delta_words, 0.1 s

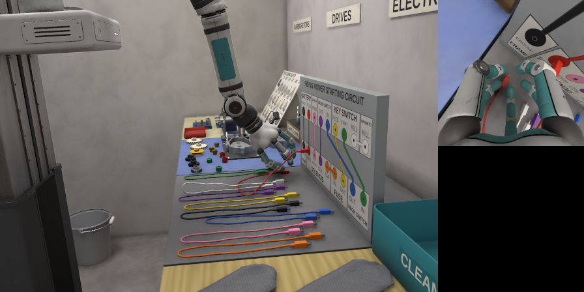R 194 371 1187, 61 79 7, -14 19 -97, 39, tips 0 -27 147, 26 -9 147, 16 23 147, -16 22 147, -26 -9 147. Base. Camera 416, -2 25 97, 100 6 0

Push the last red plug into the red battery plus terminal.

R right 0 tipaway 0 close 1i500500501m500497499r500500500l499500500 B500500500
